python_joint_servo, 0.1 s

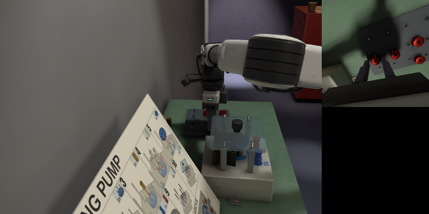R joints -30 105 99 109 78 77 -73, 675 -192 889, -1 0 -100, -6 -100 0, 35. Torso joints 621. Base. Camera 645 715 1348, 19 -90 -40, -98 -18 -5
arm.servo_j([-0.516, 1.827, 1.730, 1.897, 1.367, 1.344, -1.280])
arm.gripper.move(0.035)
torso.move(0.621)
base.move(0.000, 0.000, 0.000)

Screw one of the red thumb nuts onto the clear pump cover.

arm.servo_j([-0.512, 1.814, 1.749, 1.900, 1.389, 1.328, -1.284])
